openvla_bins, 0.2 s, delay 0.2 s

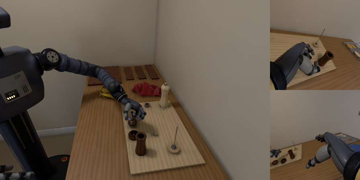R -277 195 387, 58 16 80, 81 -8 -58, 96, tips 15 -12 123, 21 106 124, 4 106 125, -13 107 122, -28 104 102. L 1 156 814, 6 90 -43, -99 1 -12, 14, tips 17 -26 106, 17 -68 108, 6 -43 74, -9 -40 65, -21 -39 59. Base. Camera 1537, -1 -85 -52

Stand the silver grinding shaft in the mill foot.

128 128 128 128 128 128 255 128 128 128 128 128 128 128 128 128 128 128 128 128 128 128 145 133 123 127 129 127 40 128 128 128 128 128 128 128 128 128 128 128 128 128 128 128 128 128 128
